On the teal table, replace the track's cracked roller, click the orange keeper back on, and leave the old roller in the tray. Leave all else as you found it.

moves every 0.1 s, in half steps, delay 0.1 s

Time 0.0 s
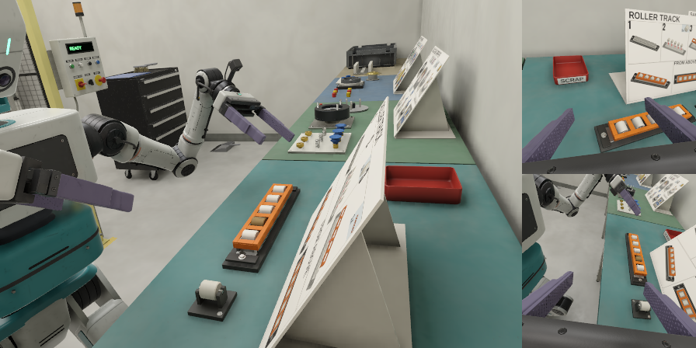C522 R433553368534559573593491463128e367569293 L503564464564551442447475419128e425593523

hold
R500494500 L500494500
R500480500e500482500 L500480500e500480500
R500464500e500464500 L500464500e498464500
R500456500e500456500 L500456500e500456500
R500456500e500456500 L500456500e502458500
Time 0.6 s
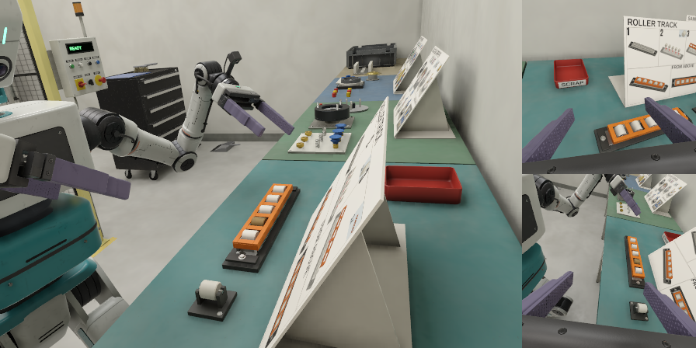C522 R433547368535559573593491464128e368565293 L503558464564551442447475419128e425588523

R500462500e498460500 L500462500e498462498
R500476500e496474500 L500476500e496474498
hold
hold
hold
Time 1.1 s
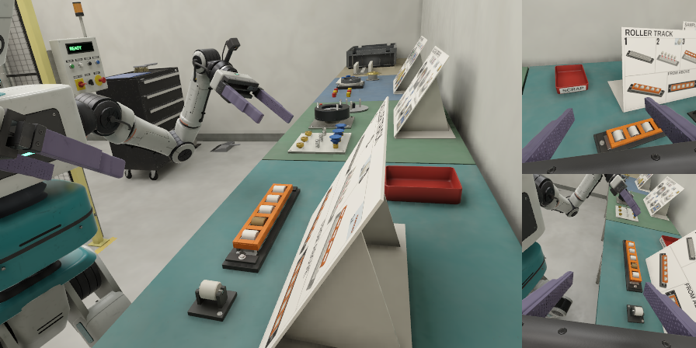C522 R433540368534559573593491463128e367556293 L503552464564551442447475419128e425580523

hold
hold
L500500500 B501500504
B506500516
B512500534
R502502502 L502502502 B518501550
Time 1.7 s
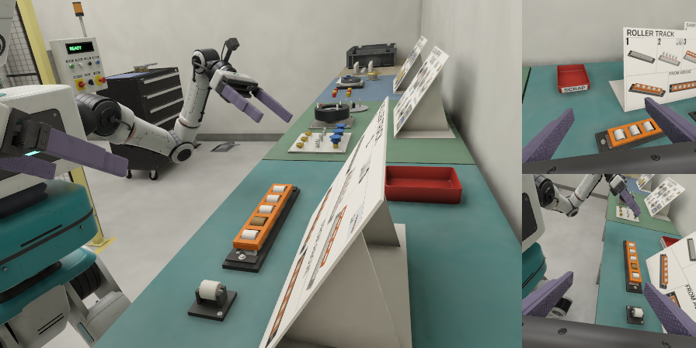C522 R434540369533559573593491465128e371557292 L503552466565551444449475418128e424580524

R502502502 B521501558
R502500502 B521501558
B518501550
B513501536
B506500518
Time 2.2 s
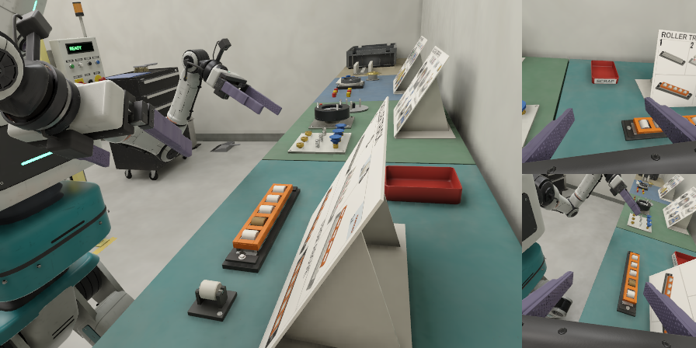C522 R453540382517559579598491485128e405557294 L500552491575551458466475409128e411580531

R498500498
L498498496
L500500498
R500500500
hold
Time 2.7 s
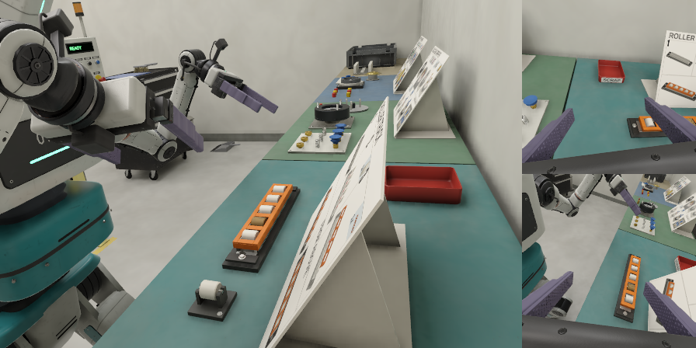C522 R455540384515559579599491488128e410557295 L499552495576551460469475408128e408580532

hold
R508508508498502502460 L502506490500500500460
R519520519496502502460 L507512476502500500460
R535534535492504504460 L513522456504502500460
R551548548488508506500 L518530441504502500500
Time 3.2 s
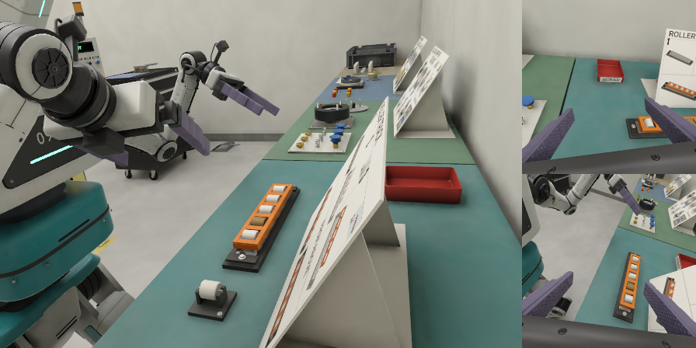C522 R458543387515561578599492487128e412557296 L500554491576552461469476408126e408580532

R558556556486510506500 L518534433504502498460
R562560560486510506460 L514532432506504498460
R564562560484512508476 L510524448504502500465
R564562562484512508500 L505514468502502500500
R564562562486512506500 L500506486
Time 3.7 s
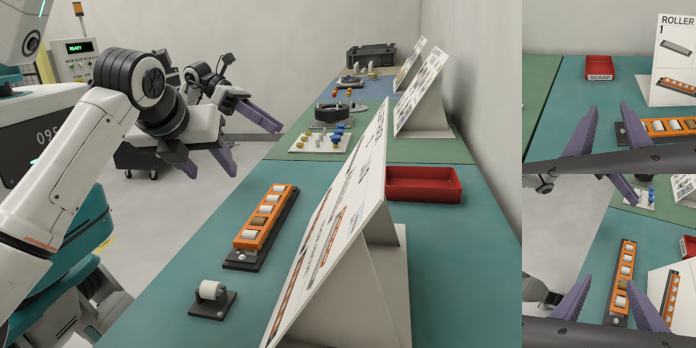C522 R474560403516573567598497479064e424555309 L504562475575554462467480408040e410578533

R564562560486512506500
R560558558486512506500
R554552552488510506500
R541538537490508504500
R525524523494506502500
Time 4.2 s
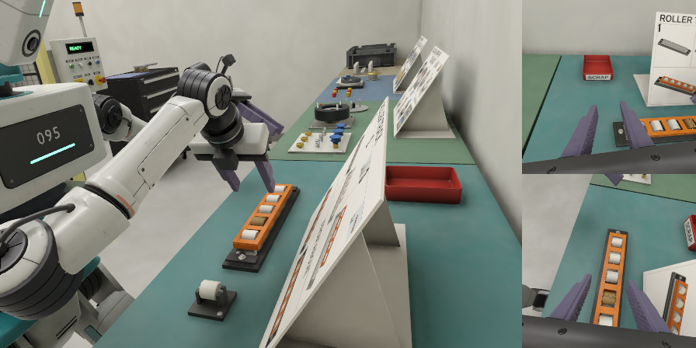C522 R489575419516582555596500471064e434552328 L504562474575554461467480408040e411578533

R512510510
hold
R502500500
hold
R500502502
R502512506
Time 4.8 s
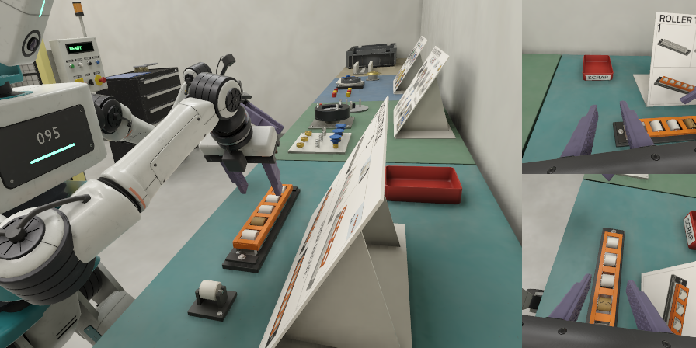C522 R492577421517583553595500469064e435551332 L504562474575554461467480408040e410578533

R504526512
R507544520
R509554526
R505550520
R504540510
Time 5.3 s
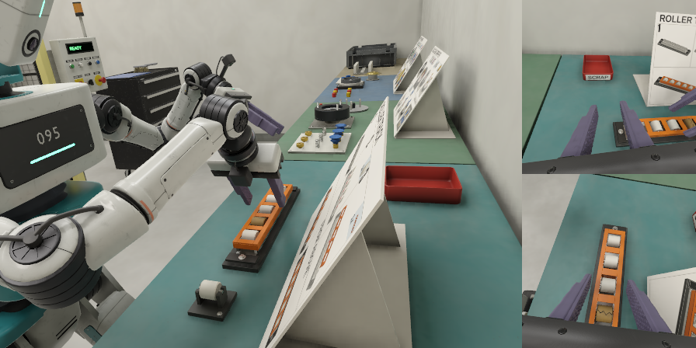C522 R493588426517583553595500469064e435555335 L504562474575554461467480408040e410578533

R502532504
R500524502
R500514500
hold
hold
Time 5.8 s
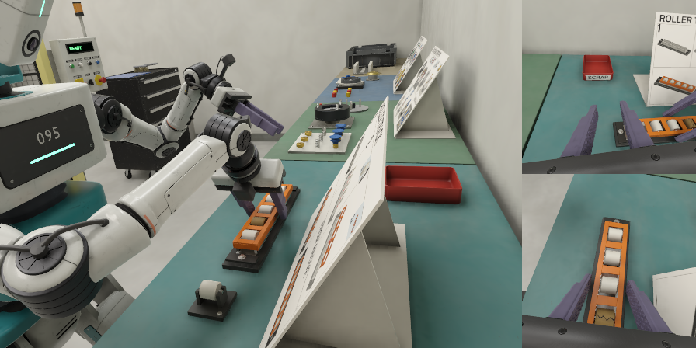C522 R494594427517583553595500469064e435559336 L504562474575554461467480408040e410578533

R500500500500500500460
R500500500500500500460
R500500500500500500460
hold
R500498500500502498460
R500498500498502498490
R500498500498500500490
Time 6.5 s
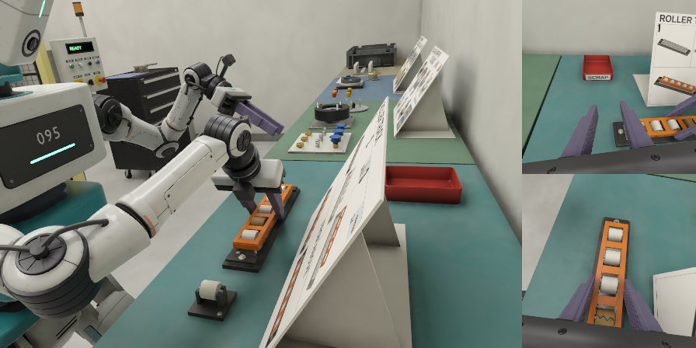C522 R494594427517583553595500469049e435559336 L504562474575554461467480408040e410578533

R500498500500500500490
hold
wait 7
R500486500
R500474500
R500464498
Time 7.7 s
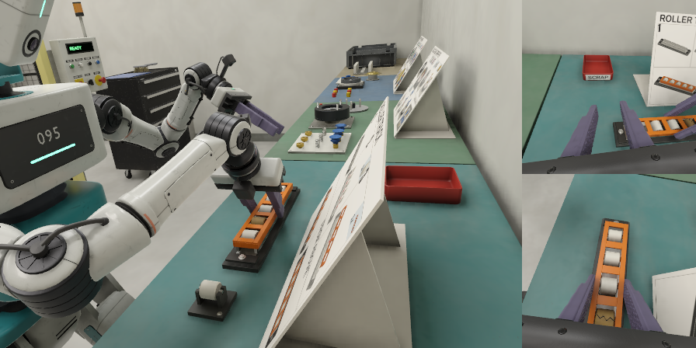C522 R494592427518583553595500469049e435558336 L504562474575554461467480408040e410578533

R498462498
R494442490500502500500e504478496
R489430476500504500500 L500500498
R480438449500516500500 L502504488
R470456427500528500500 L505510474502500500500
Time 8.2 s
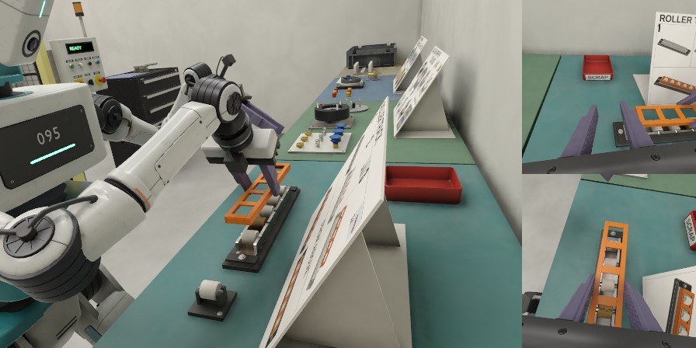C522 R491576421521583552593500463049e435551331 L505563473575554461467480408040e411577533

R465472413500532500500 L507518452506500502500
R463484409500532502500 L508526434508500502500
R466492419500526502500 L504528434508502502500
R474494433500522502500 L500524440506502502500
R476494441498520502500 L500520444506502502500e533394523
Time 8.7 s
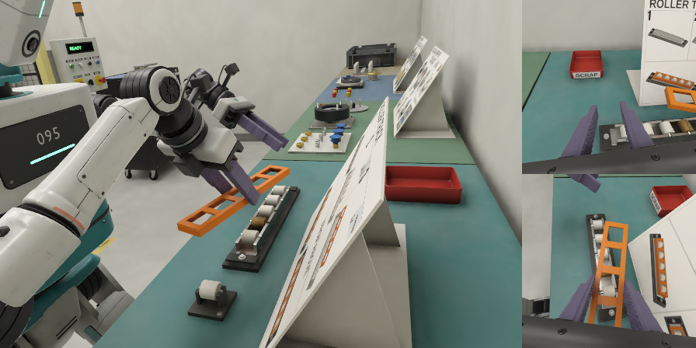C522 R483571400534582545581499441049e428551314 L506568459574557464466485407040e417567537

R480494449498516502500 L499520456504500504500e534410511
R483496459500512502500 L497514468504500504500e538488485
R487498470500510502500 L499510470504500504500e547540469
R489496472500510500500 L497510468504502504500e545548465
R487494470500510500500 L497510468504502502500e541542463
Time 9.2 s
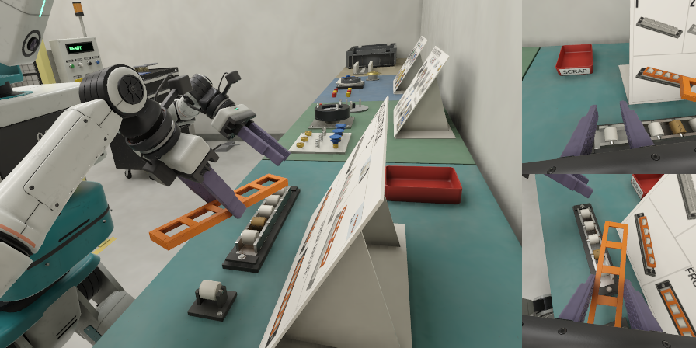C522 R478570388539583540572500431049e421551304 L506573449572562467467488406040e428557536

R487496468500510500500 L495510470504500502500
R483496459500514500500 L493512464506500504500
R472492435500522502500 L486520440510500510500e574536424
R463488411500530502500 L476524417514500514500e593534391
R459488401500532500500 L465520409516500516500e594518377
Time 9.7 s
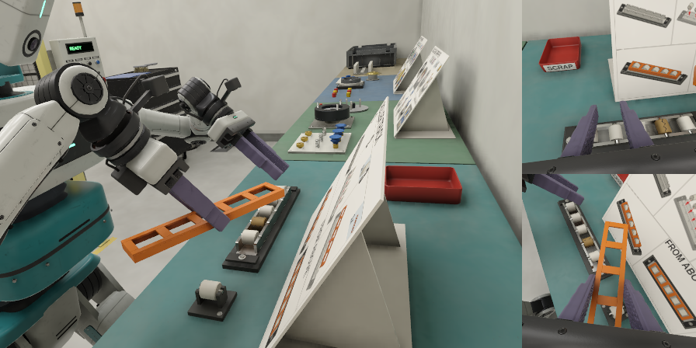C522 R472568372546583532557500418049e410550293 L503578433566569472467493406040e448569516

R457486401500532500500 L455516413515498518500e588482385
R457486401498532502500 L450512424515498520500e573458400
R459486403498532502500 L454506439513500520500e555452418
R461488409500530502500 L463504459510500516500e536456447
R464490421500526502500 L477502477506500510500e519468473
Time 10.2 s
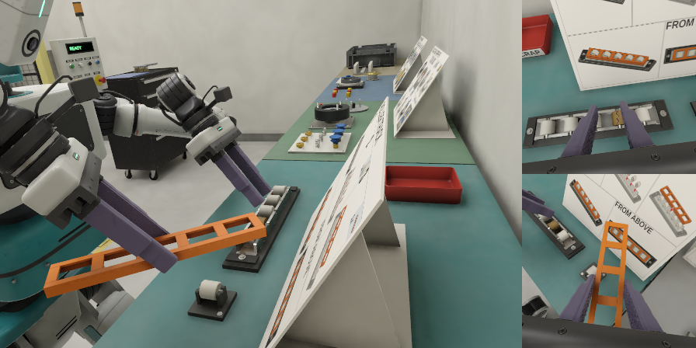C522 R460564345553583517530500405049e389547280 L491580414554582483469500405040e466560491

R476492443500520500500 Le506484490
R487496468498512500500 L498500498
R494498488
hold
R500500500
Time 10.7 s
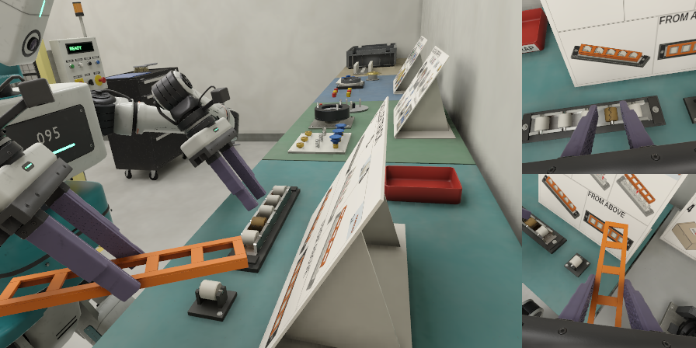C522 R457563336555583511520499402049e382546278 L490580413552584483469500405040e467558490

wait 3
R500502500
hold
hold
L502510500
L502520500e498494512
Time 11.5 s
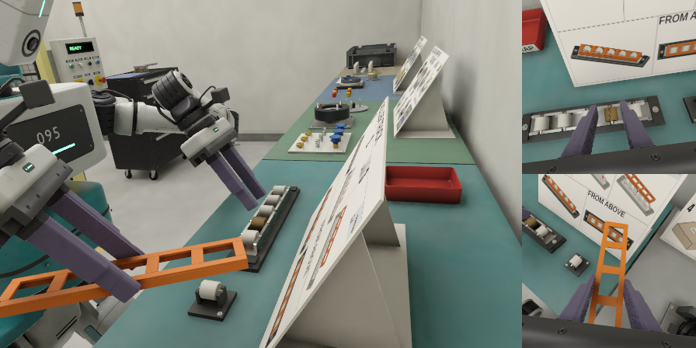C522 R457563336555583511520499402049e381546278 L490581413552584483469500405040e467559490

L502530498e497488518
L502534498e495492518
Re502506502 L502534500e496494516
L502530500e496498514
L500524500e496504508
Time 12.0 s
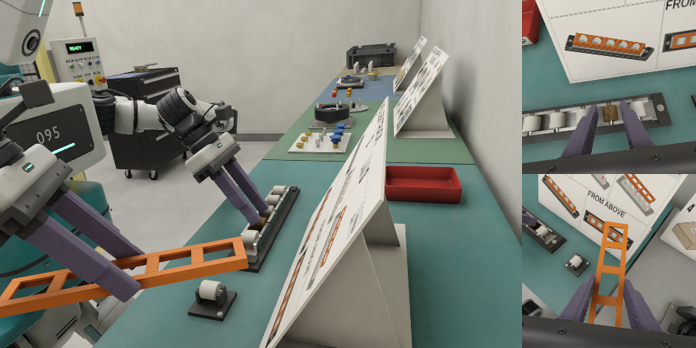C522 R457563336555583511520499402049e382546278 L491589413552584483469500405040e466557494

L500520500e496508506
L500510500e498502502
hold
hold
L500500500500500502460
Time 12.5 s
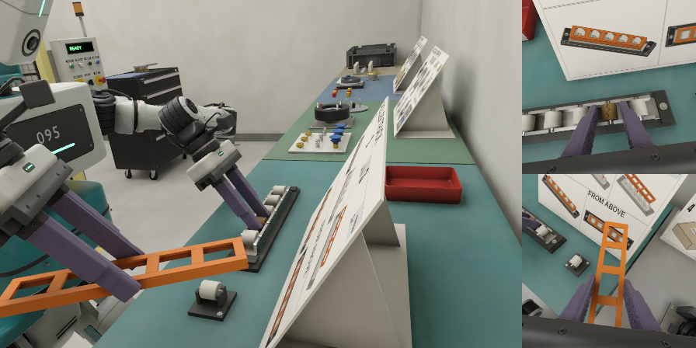C522 R457563336555583511520499402049e382547278 L491592413552584483469500405040e465558495

hold
hold
hold
hold
hold
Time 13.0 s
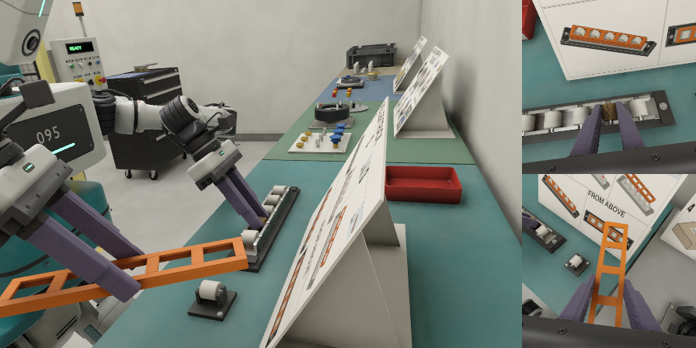C522 R457563336555583511520499402049e382547278 L491592413551584483469500405026e465558495

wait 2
L500488500
L500470502
L506448506e510454502
L518434517e506442514
L539446537500496498500e493460534
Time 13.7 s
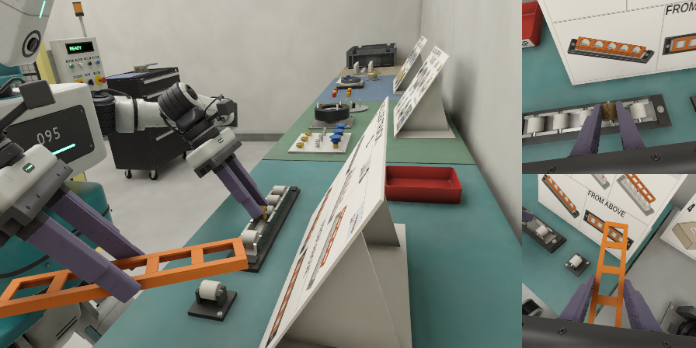C522 R457563336555583511520499402049e382547278 L492582414552584483469500405026e467550496

R500500500 L562466558498494498500
L576486566498494498500
L582496569500492496500
L584502565500492494500
L588502559498494496500
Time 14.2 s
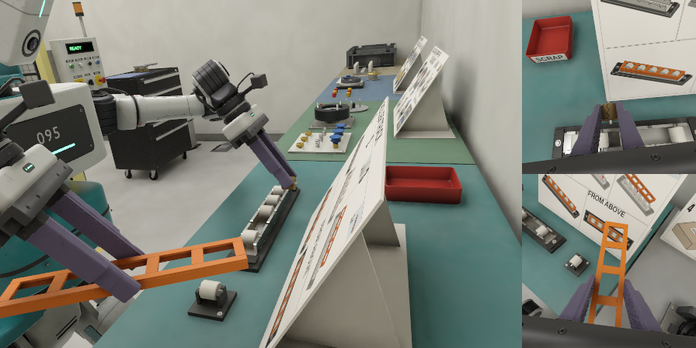C522 R457563336555583511520499402049e382547278 L510578430554583486475500403026e461547508

L592502555498494496500
L595502549500492496500
L597502541500492496500
L599504535498494496500
L601504529498494494500
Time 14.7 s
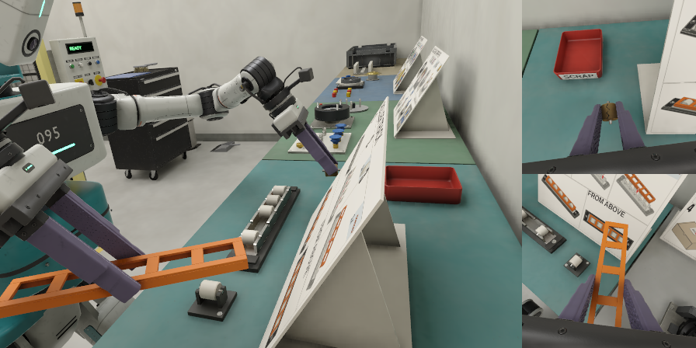C522 R457563336555583510520499402049e382547278 L539579445557582488481499402026e459548511

L603502523500494494500
L606502515500494494500
R500500500502500500500 L606504509498492496500
L600504507498492496500
L590502503500494494500
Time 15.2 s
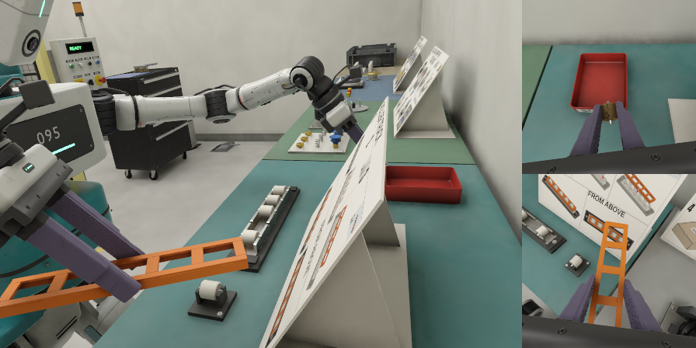C522 R457563336555583511520500402049e382547278 L564580450559580491487498401026e465547500

L566502500
L540500497500498496500
L518498497
hold
hold
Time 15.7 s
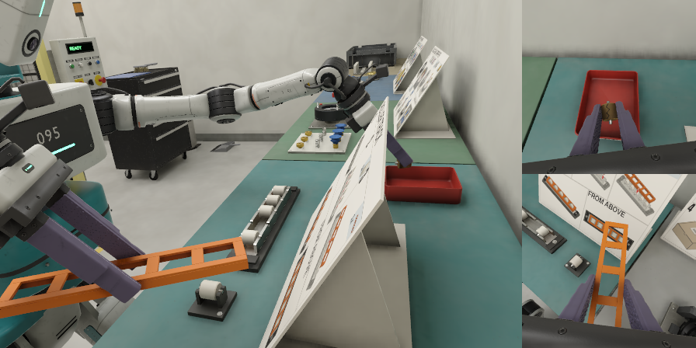C522 R457563336555583511520500402049e382547278 L577580451561579492489499401026e470545488

hold
hold
hold
L500500498
hold
L500498498
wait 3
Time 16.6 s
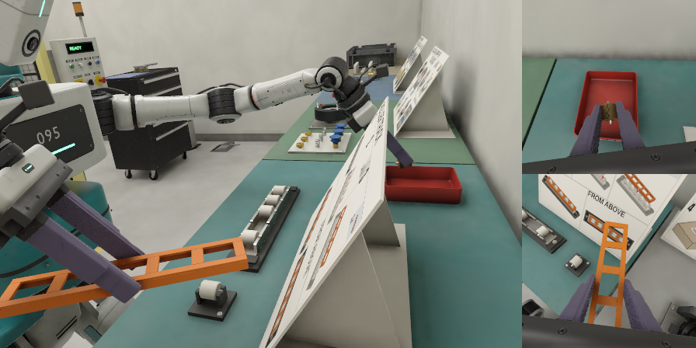C522 R457563336555583511520500402049e382547278 L577580450561579492489499401026e470545488

L504508500
L508518498
L514532498
L518542499
L520546499
L520546499
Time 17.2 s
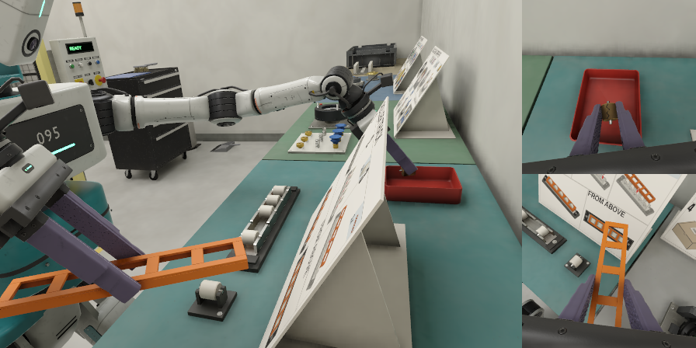C522 R457563336555583511520500402049e382547278 L581588450561579492489499401026e471547483

L514534498
L510522498500500500514
hold
L502502500
hold
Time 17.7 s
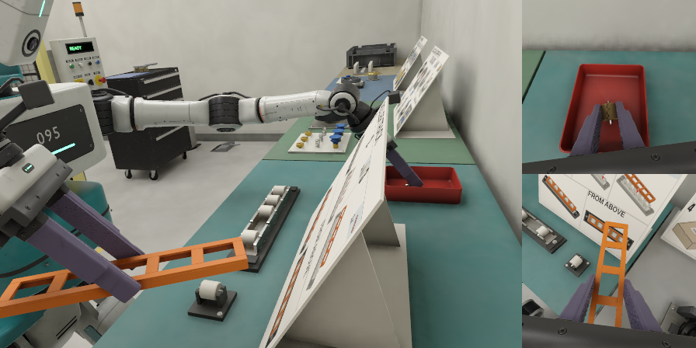C522 R457563336555583511520500402049e382547278 L583595450561579492489499401030e471548479

hold
hold
hold
L492488502
L484472502
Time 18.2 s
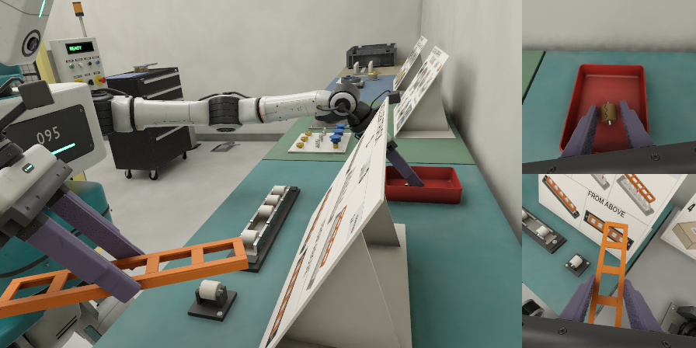C522 R457563336555583511520500402049e382547278 L583595450561579492489499401040e471548480

L472450505
L460436505
L442436504
L426446500498502502500
L410468497496504504500
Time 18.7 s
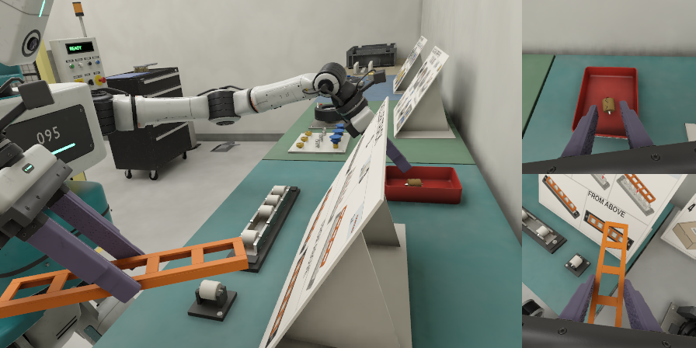C522 R457563336555583511520500402049e382547278 L572580450562578492489499401040e467546495

L396488493494506506500
L390500485494506508500
L391504477494506508500
L391504467494506508500
L393502461494506508500e479500531
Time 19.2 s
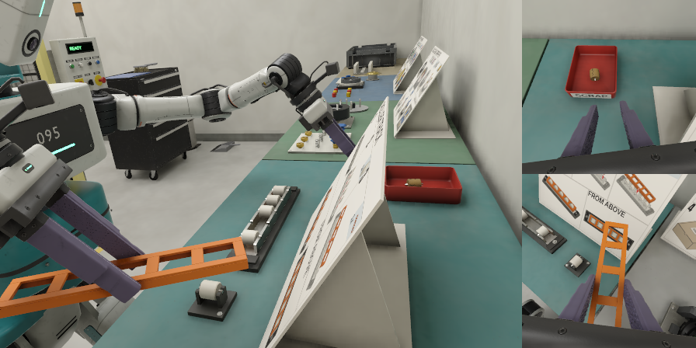C522 R457563336555583511520500402049e382547278 L547577447559580486485494401040e460548510

L397502451494506508500e487496520
L402502443494506508500
L408502435494506508500
L412500429494506506500
L416500423494506506500
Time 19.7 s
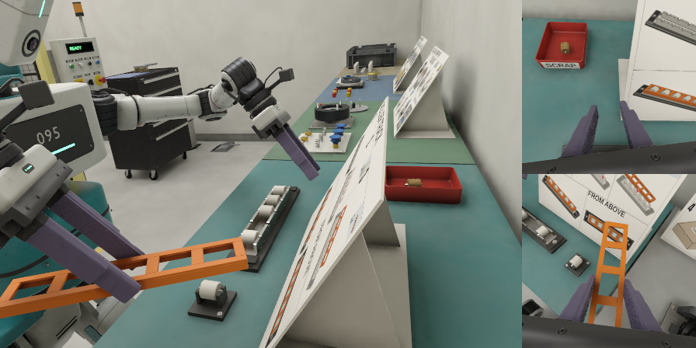C522 R457563336555583511520500402049e382547278 L519577433554581478480487403040e457548513

L422498418494506506500
L427498414494506506500
L429498412494506506500
L431498412494506506500
L431498412494506506500
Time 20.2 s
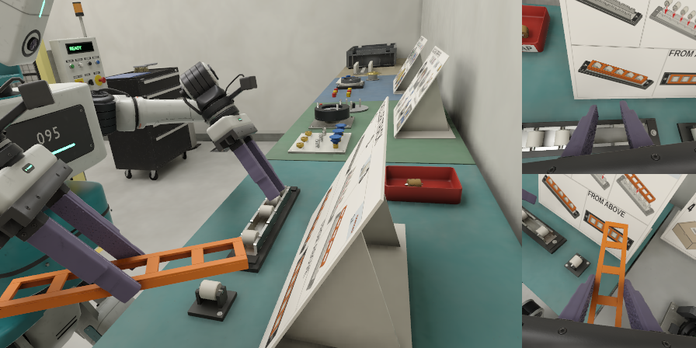C522 R457563336555583511520500402049e382547278 L496577408549582470475480405040e467550495

L431498412494506506500e524496421
L431498412494506504500
L431496412494506504500
L433498414494506504500
L438508418494504504500
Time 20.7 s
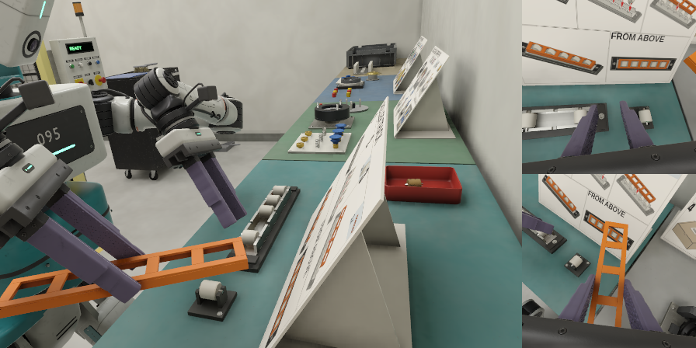C522 R457563336555583511520500402049e382547278 L478576383544582463471474408040e472549470

L448516422496504504500
L466520443
L483518467
L494510486
hold
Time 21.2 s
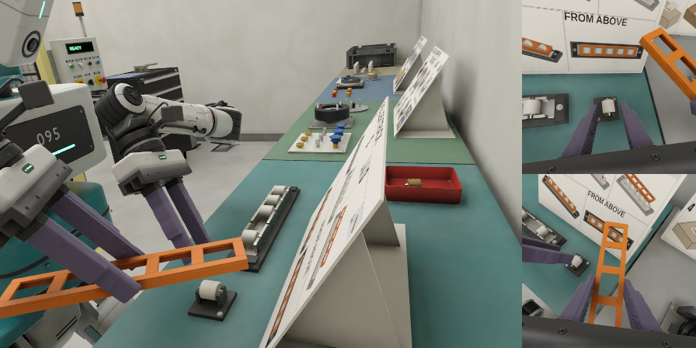C522 R457563336555583511520500402049e382547278 L468580368541582461470472409040e471551457

hold
hold
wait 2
L500500502
hold
hold
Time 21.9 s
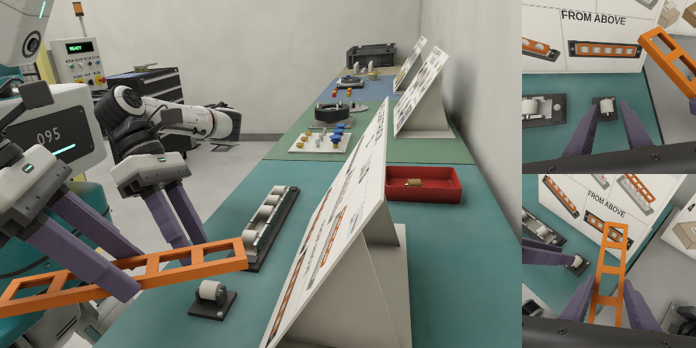C522 R457563336555583511520500402049e382547278 L468580368541582460470471409040e471551457

hold
L506510498
L512520496498500500500
L518530493
L520536489
L514536488
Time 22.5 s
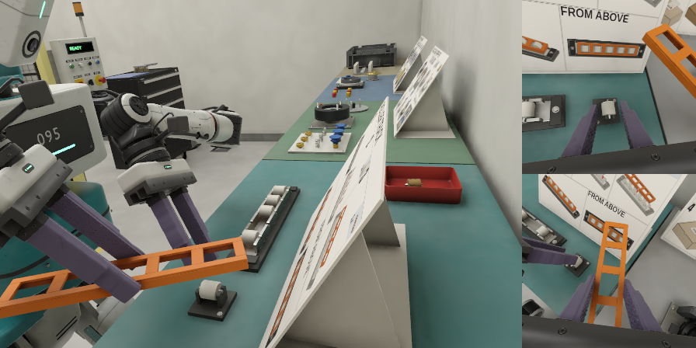C522 R457563336555583511520500402049e382547278 L471585366541582460470471409040e471555459

L506530492
L500524494
L498520494
L498512496
hold
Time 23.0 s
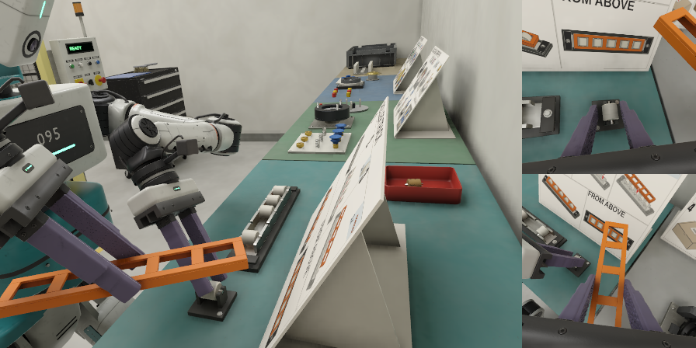C522 R457563336555583511520500402049e382547278 L472592364541582460470471409040e470558459

hold
L500498500500500500460
hold
hold
hold
hold
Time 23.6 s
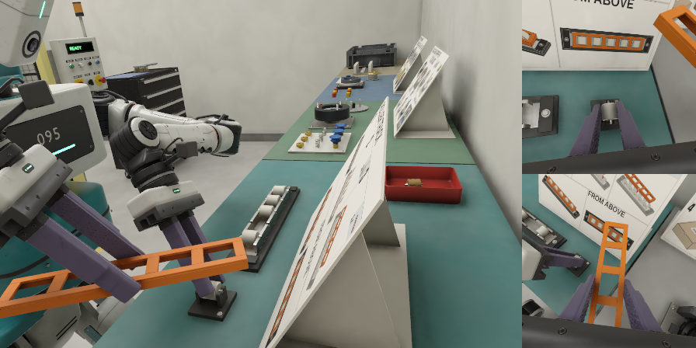C522 R457563336555583511520500402049e382547278 L472593364541582460470471409027e470558459

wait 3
L500486500
L502470502
L502448508
L505436518
L517446547508500498500
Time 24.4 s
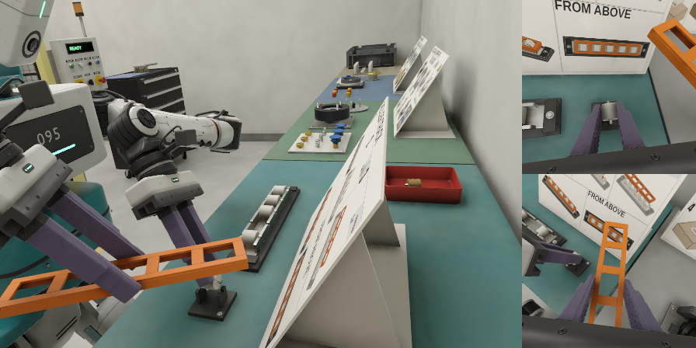C522 R457563336555583511520500402049e382547278 L472586365541582460470470409026e471555459

L528466575514500496500
L533488595516500494500e506474568
L537504603518500493500e503462588
L537508605520498495500e497464586
L537508605520498495500
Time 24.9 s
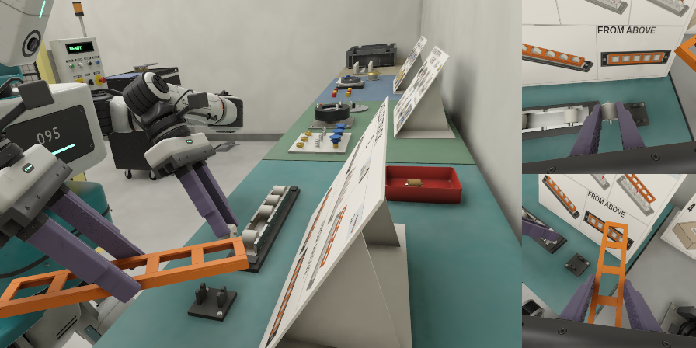C522 R457563336555583511520500402049e382547278 L479579386545584469469482407026e472546474

R500500500 L535510601518500495500
L531510593516500496500
L522504567512498496500
L515502540508498498500
L507502518504500498500
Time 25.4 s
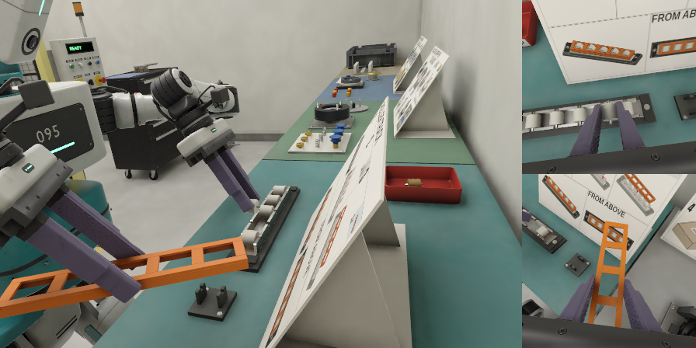C522 R457563336555583511520500402049e381546278 L488580411548586482469498405026e468543494

hold
L500500500
hold
L500502500
L504510498
L506522498
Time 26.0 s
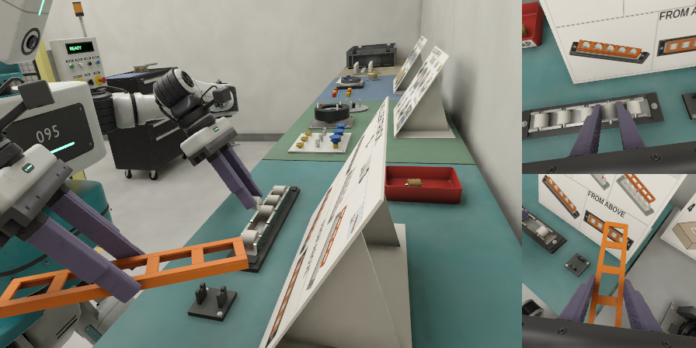C522 R457563336555583511520500402049e381546278 L489581413549586484469500405026e467543496

L506532498
L506534498500500500500
L506532498
L504526498
L500522500
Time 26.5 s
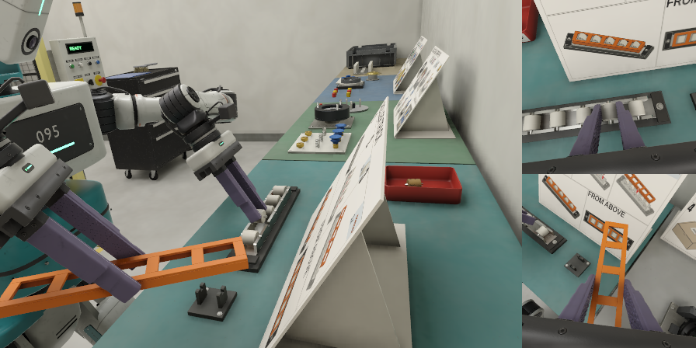C522 R457563336555583511520500402049e381546278 L490590413549586484469500405026e467548496

L500518500
L500510500
hold
hold
L500500500500500500514
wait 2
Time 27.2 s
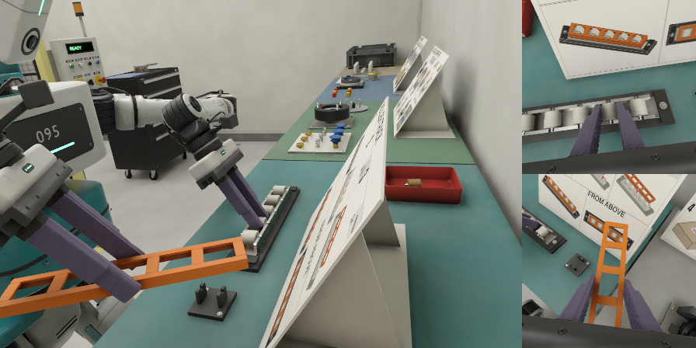C522 R457563336555583511520500402049e381546278 L490593413549586484469500405026e466549497

hold
hold
hold
R504500506500498500500 L500492500
R509502520498494500500 L500480500
